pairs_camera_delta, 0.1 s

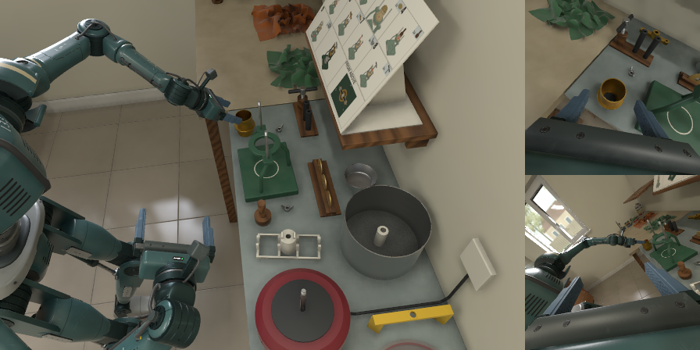R -165 86 744, -16 -66 73, 92 16 35, 110. L -98 -201 1253, 67 15 73, 46 69 -56, 80. Base. Camera 965, -6 -61 -79

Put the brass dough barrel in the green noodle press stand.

L: position x=+3 y=+1 z=+3
